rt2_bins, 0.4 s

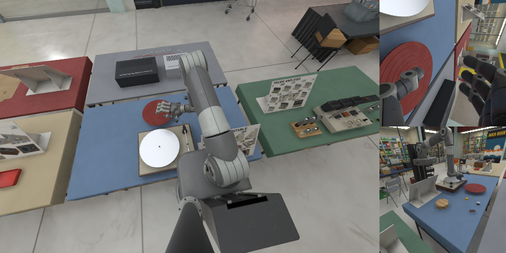R 573 263 197, 23 89 -40, 10 38 92, 72, tips 0 -49 176, 30 46 178, 0 46 178, -30 46 178. Base. Head -10 63. Camera 2 146 1027, 45 -8 -89, -17 -98 0

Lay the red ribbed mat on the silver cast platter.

0 164 67 100 128 128 146 134 128 128 128 128 128 128 128 128 128 128 128 128 128 128 128 128 128
